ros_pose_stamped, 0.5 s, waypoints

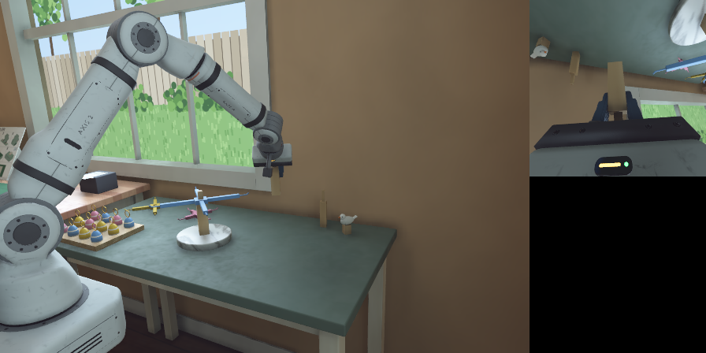R 713 -168 219, 65 28 -71, -40 92 -1, 26. Camera -278 -691 487, 84 48 -24, 48 -88 -5
pose: {position: {x: 0.7127, y: -0.1683, z: 0.2192}, orientation: {x: -0.191, y: 0.904, z: 0.075, w: 0.376}}
gripper: {position: 0.0262}

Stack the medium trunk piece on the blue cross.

pose: {position: {x: 0.6458, y: 0.0119, z: 0.2472}, orientation: {x: -0.319, y: 0.881, z: 0.118, w: 0.328}}
gripper: {position: 0.0183}
